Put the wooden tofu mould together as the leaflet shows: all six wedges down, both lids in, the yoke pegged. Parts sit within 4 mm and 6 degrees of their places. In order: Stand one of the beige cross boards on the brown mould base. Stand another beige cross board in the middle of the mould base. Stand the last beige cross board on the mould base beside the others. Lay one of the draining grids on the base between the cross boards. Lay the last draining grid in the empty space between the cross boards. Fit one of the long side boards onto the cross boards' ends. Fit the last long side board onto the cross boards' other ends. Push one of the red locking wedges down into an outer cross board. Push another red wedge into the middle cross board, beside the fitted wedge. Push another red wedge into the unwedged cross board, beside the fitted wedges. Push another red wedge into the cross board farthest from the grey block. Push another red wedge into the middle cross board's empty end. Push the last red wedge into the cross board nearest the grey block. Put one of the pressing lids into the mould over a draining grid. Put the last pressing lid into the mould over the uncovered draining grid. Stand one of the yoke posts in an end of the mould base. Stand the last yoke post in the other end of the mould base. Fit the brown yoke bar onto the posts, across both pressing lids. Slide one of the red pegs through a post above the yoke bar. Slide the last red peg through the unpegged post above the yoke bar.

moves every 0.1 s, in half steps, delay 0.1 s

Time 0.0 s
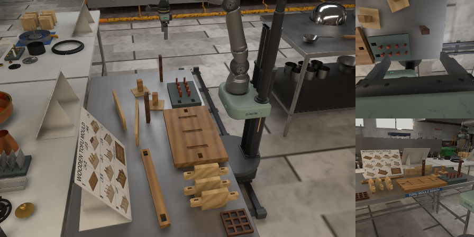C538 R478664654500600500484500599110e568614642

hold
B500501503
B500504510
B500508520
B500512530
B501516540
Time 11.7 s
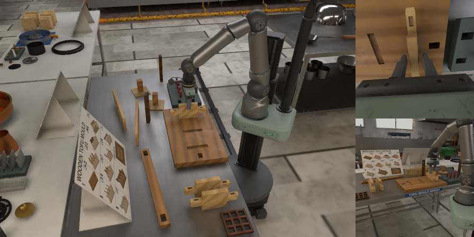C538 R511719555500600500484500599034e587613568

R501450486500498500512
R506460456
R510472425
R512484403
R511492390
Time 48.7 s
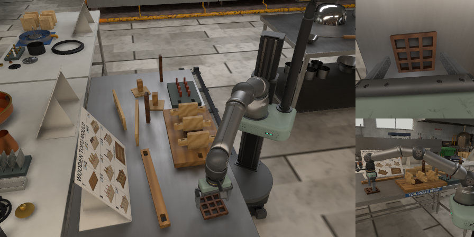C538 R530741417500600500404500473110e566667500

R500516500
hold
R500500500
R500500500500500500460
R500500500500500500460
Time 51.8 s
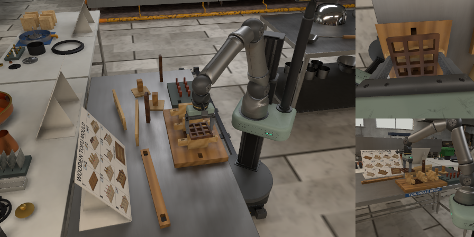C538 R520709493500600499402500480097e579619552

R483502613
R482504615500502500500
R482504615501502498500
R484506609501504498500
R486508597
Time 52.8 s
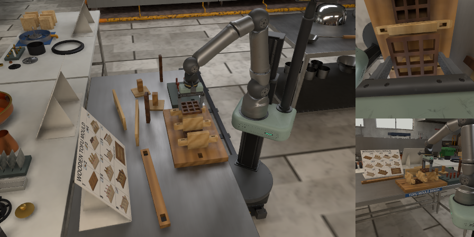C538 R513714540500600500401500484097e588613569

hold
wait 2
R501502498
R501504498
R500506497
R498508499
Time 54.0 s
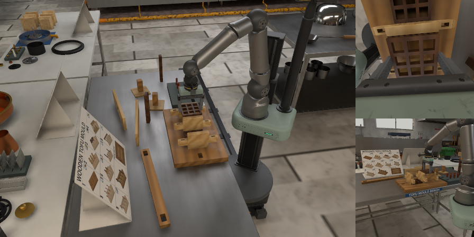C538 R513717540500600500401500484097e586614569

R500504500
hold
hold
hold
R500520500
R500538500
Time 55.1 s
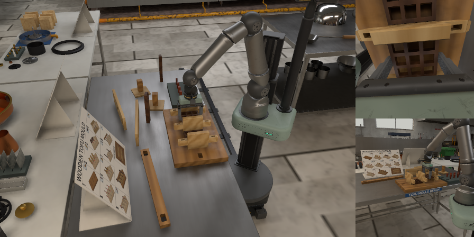C538 R513731540500600500401500484097e579616565

R500530500
R500516500
hold
R500502500500500500500
hold
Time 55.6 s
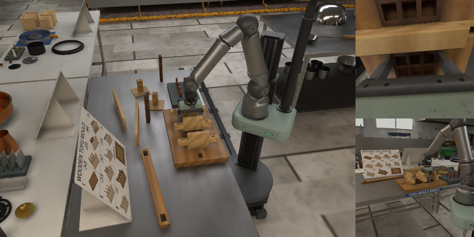C538 R513738540500600500401500484097e575617563

R500500500
hold
hold
hold
R500500500500500500513
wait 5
R500498500
R500490500e500490500
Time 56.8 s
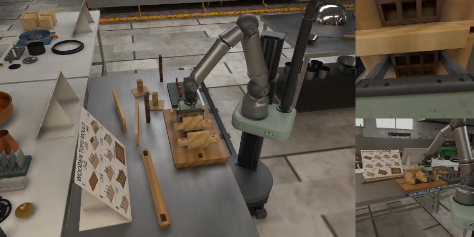C538 R513738540500600500401500484110e575617563

R500478500e498478499
R500466500e498464499
R500456500e502458501
R500448500e508456503
R500452500e506458502
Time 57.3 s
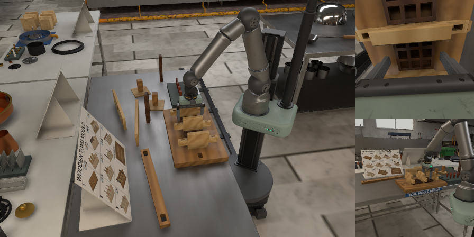C538 R513729540500600500401500484110e575610563

R500458500e500460500
R500460500e497460500
R500460500e498460499
R500460500e500460500
R498460499e500460500
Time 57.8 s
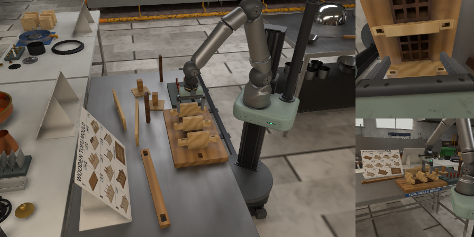C538 R513717540500600500401500484110e576599564

R500460500e500460500
R500462500e498460499
R500462500e498460499
R500460500e500460500
R500460500e500460500
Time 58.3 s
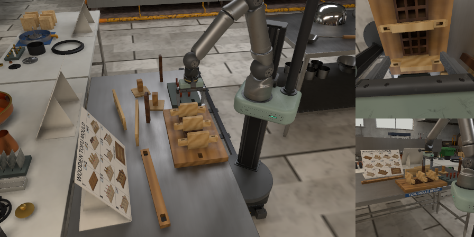C538 R513706540500600500401500484110e576588564

R500464500e497460500
R500472500e492462497
R500484500e492476497
hold
hold
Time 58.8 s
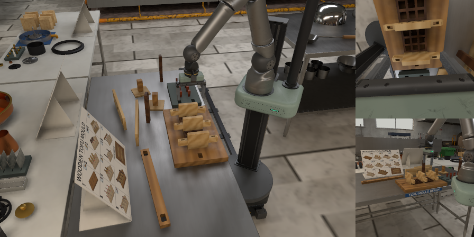C538 R513699540500600500401500484110e575578563

hold
hold
hold
R478506499
R451516498500500500460
R421526495500502500460
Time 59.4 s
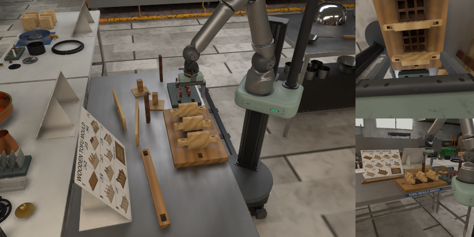C538 R511699540500600500401500484110e573579563

R402530493500502500460
R389534493500504500467
R386536493
R385536492499504502500
R385534492499504502500
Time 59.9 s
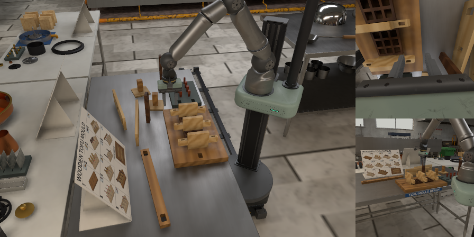C538 R485708538501600500401501486044e551591557

R385536492500504503500
R388534492500504503500
R396532494
R411528495500502500500
R436520494
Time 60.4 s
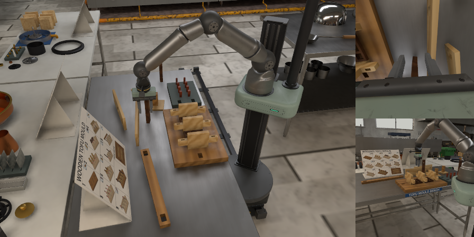C538 R454717536500600500401500489044e530613554

R460512497
R480504500
hold
hold
hold
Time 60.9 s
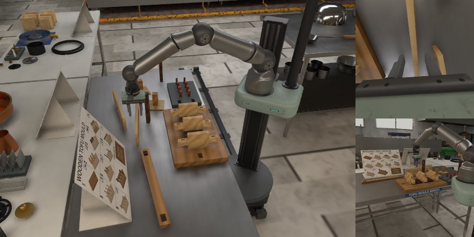C538 R444720535501600500401501490044e524623553

R500516500
R500534500
R500548500
R500548500
R500540500
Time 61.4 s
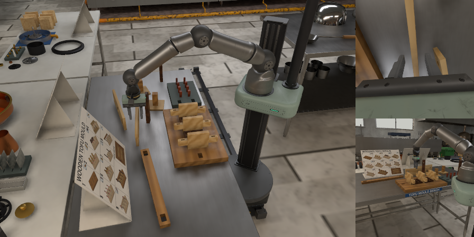C538 R444727535501600500401501490044e522626553

R500526500
R500514500
hold
R500500500
R500498500499500502460
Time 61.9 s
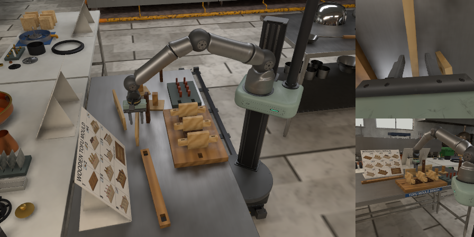C538 R444733535501600500401501490044e521630553

R500498500499500502460
R500500500500500500465
hold
hold
hold
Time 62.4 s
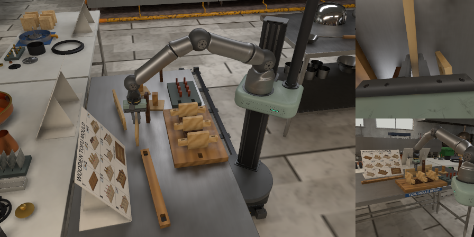C538 R444733535500600500401500490014e521629553

R500476500
R500448500
R503414500
R504392498
R508380496
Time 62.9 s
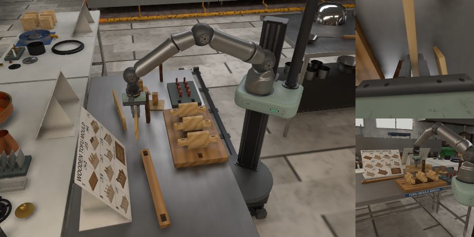C538 R445720535500600500401500490014e524624553

R512378494500498500500
R520380490
R530384488500498500500
R547398478
R563416470501498498500
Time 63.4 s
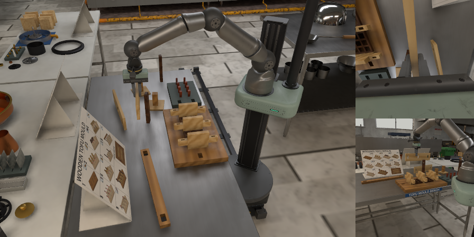C538 R451687533499600499401499489014e534608555

R580458461501496498500e567444486
R591498457
R594534456500498500500
R590558458500498500500
R579578463
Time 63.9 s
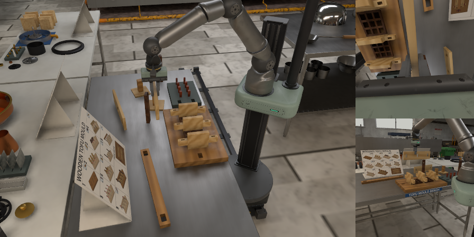C538 R474685522499600499401499486014e551593553

R568590467501498498500
R551602476
R538610484500498500500
R522604491
R511590496500498500500
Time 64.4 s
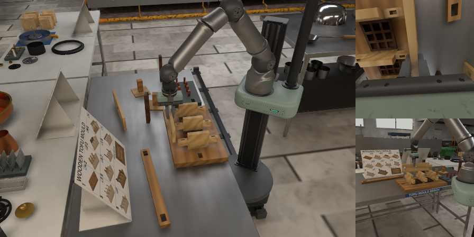C538 R489712515500600499401500485014e552594547

R504566498
R503542500
R502518501
hold
R500498500
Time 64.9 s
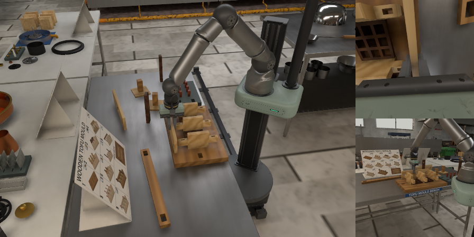C538 R490725515500600499401500484014e546601543

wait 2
R502500501
R504502501
R507502500
R509500502
R510500503
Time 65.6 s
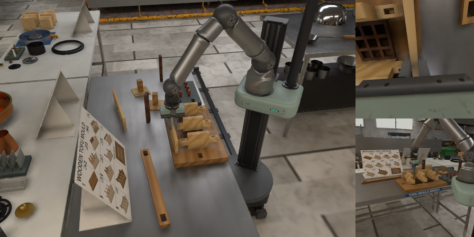C538 R491726515500600499401500484014e546601543

R512500501
R512498501
R512498501
R510498503
R512498501
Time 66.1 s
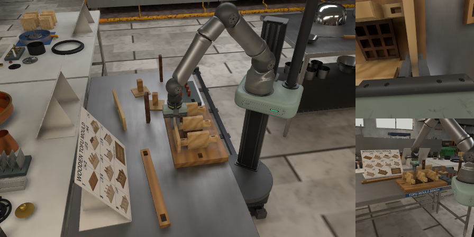C538 R494726515500600499401500484014e548599543

R510498503
R510500503
R509500502
R510498500
R512498501
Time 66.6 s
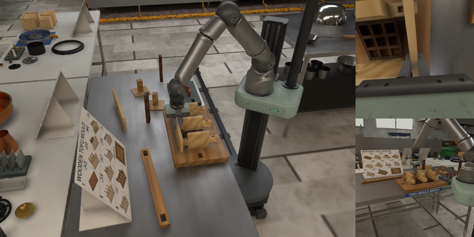C538 R497726516500600499401500484014e549599543

R510498503
R510498503
R512498501
R512500501
R512500501
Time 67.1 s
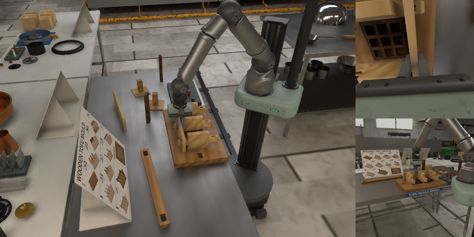C538 R500726516500600499401500484014e550597544

R509498502
R509498502
R509498502
R507498500
hold
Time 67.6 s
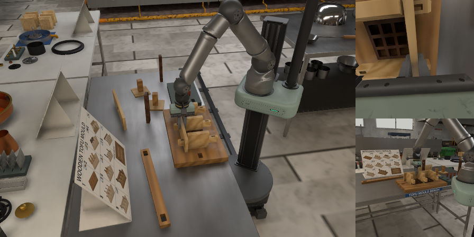C538 R502726517500600499401500484014e551596544

hold
R502500501500500500516
hold
hold
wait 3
R500476500
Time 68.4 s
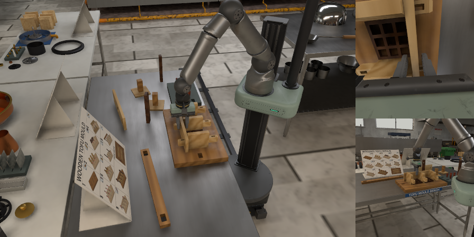C538 R503726517500600499401500484030e552596544

R500452500
R495438504
R484436508503500500514
R456436521506498499500
R428442538507496500500
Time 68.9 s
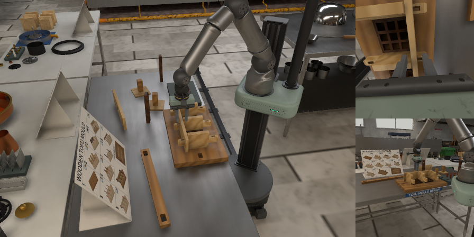C538 R501714518500600500401500484043e557591548

R408452551509496502500
R400460554510494503500
R397464555512494501500
R396470556513492503500
R395474555514492505500
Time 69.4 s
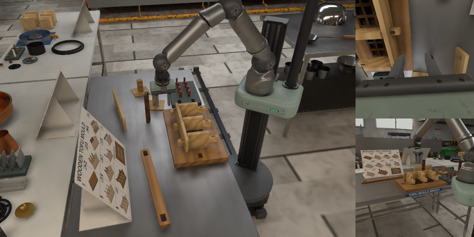C538 R474699532498600510402501479044e547596551

R395476555514492505500
R393482557515492504500
R393492557515494504500
R392506556512494504500
R394524552511492506500
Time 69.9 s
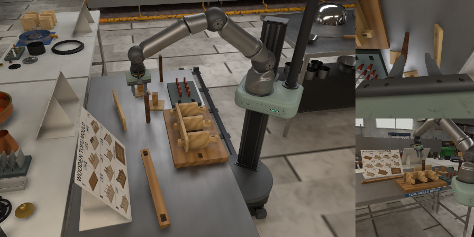C538 R447695546494598522404501472044e534609552

R403550547511492506500
R416572537511494506500
R439582524509496505500
R460582512508496503500
R478566506
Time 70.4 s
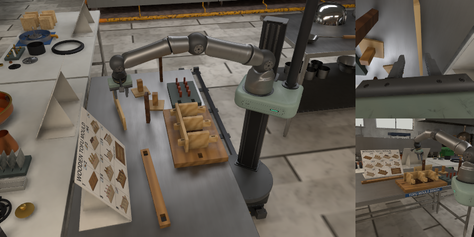C538 R424709557490595530406501467044e517637555

R489544501
R496520499
hold
hold
hold
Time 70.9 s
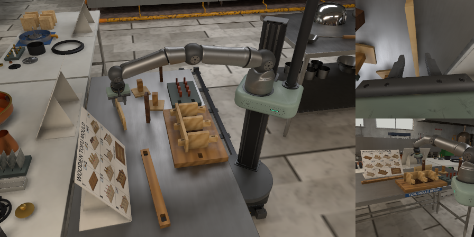C538 R420719558489594532406500466044e515647555

R500518500
R500536500502498501500
R500550500
R501552498500500500500
R500546500
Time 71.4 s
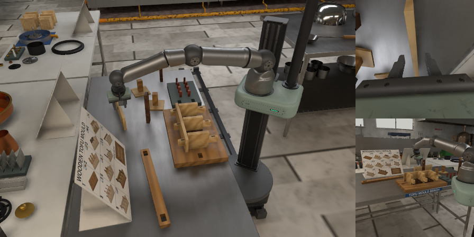C538 R421727557488594532406500465044e514652554

R500530500
R500514500
R500504500
hold
R500500500500500500460
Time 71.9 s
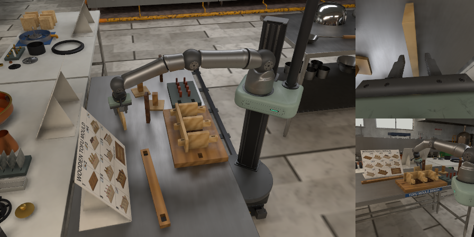C538 R421733557488594532406500465044e513654554

R500500500500500500460
R500500500500500500471
hold
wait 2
R502476501
R504448501
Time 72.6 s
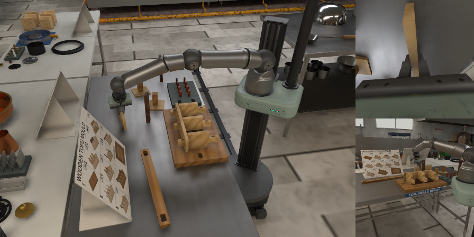C538 R421733557488594532406500465014e513654554

R513414500
R522394497502502501500
R531384496
R539384492501502498500
R550390488501504498500e549406485
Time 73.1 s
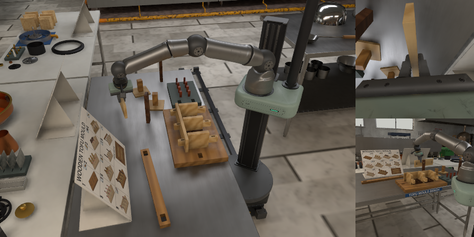C538 R425710557488594532406499466014e519634554

R559394482
R570402478500504500500
R579410475
R590422471501504498500
R597432466503504500500
